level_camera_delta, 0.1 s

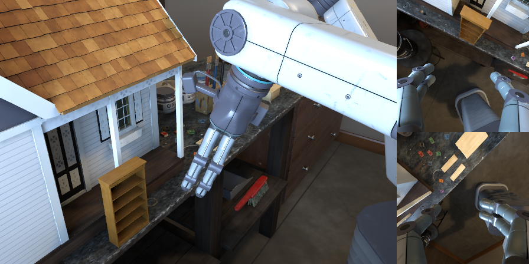R 121 267 862, 0 100 0, 97 0 22, 68, tips 0 -49 146, 12 36 137, -12 36 137. L 13 318 472, -35 92 17, 25 -8 96, 102, tips 0 60 147, 12 -59 148, -12 -59 148. Camera 561, 0 49 87, 100 0 0

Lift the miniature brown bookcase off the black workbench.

R500500500500451500483t500509492i500489493m500489493 L469513514504512513510t500505498i500495499m500495499
